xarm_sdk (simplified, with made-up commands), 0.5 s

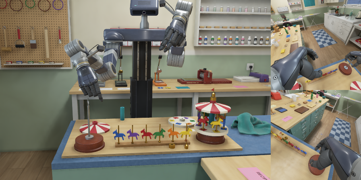R 677 -271 230, -17 37 -91, 98 14 -12, 24, tips 15 19 124, 16 72 125, 6 43 73, -10 40 65, -21 39 59. L 667 -6 434, 0 -50 -87, -100 0 0, 47, tips 15 -16 125, 24 -78 125, 7 -78 125, -10 -41 66, -21 -39 60. Base. Camera 1675 -220 470, -97 10 -21, 10 100 1
right.set_servo_cartesian([677.5, -271.1, 230.3, -172.5, -22.9, 95.4])
right.set_gripper_position(210)
right.move_thumb(15.2, 19.0, 124.2)
right.move_index(15.5, 71.9, 125.1)
right.move_middle(6.3, 43.5, 73.0)
right.move_ring(-9.9, 40.1, 65.2)
right.move_little(-21.1, 39.1, 58.8)
left.set_servo_cartesian([666.6, -6.1, 433.7, 180.0, -29.9, -89.7])
left.set_gripper_position(414)
left.move_thumb(15.1, -16.2, 124.6)
left.move_index(23.6, -77.9, 125.5)
left.move_middle(6.8, -78.2, 125.4)
left.move_ring(-9.5, -40.7, 66.1)
left.move_little(-21.3, -39.5, 60.0)
base.move(0.0, 0.0, 0.0)

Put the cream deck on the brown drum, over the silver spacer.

right.set_servo_cartesian([622.7, -169.4, 197.9, -174.3, -23.7, 104.4])
right.set_gripper_position(243)
right.move_thumb(14.8, 17.5, 124.6)
right.move_index(15.1, 76.2, 125.0)
right.move_middle(6.3, 43.5, 74.7)
right.move_ring(-10.0, 40.1, 66.0)
right.move_little(-20.5, 39.1, 59.7)
left.set_servo_cartesian([666.3, -5.6, 433.9, 180.0, -30.0, -89.7])
left.set_gripper_position(418)
left.move_thumb(15.2, -15.9, 124.6)
left.move_index(23.6, -77.6, 125.6)
left.move_middle(6.8, -78.4, 125.4)
left.move_ring(-9.9, -40.4, 65.9)
left.move_little(-21.1, -39.5, 60.1)
base.move(-0.2, -0.2, 0.0)
